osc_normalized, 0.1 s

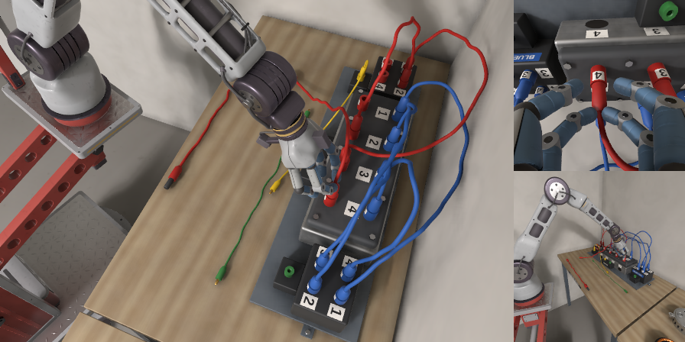R 428 -675 172, 16 -50 -85, 96 29 1, 33, tips 18 -25 146, 18 24 146, -18 10 144, -18 -11 144. Base. Camera 30 -827 852, 41 34 -85, 64 -77 1

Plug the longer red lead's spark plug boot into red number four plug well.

[0.001, 0.001, 0.021, 0.000, 0.000, 0.000, 0.47, 0.000, 0.000, 0.000, 0.000, 0.000, 0.000, 0.000, 0.000, 0.000, 0.000, 0.000, 0.000, 0.000, 0.000, 0.000]
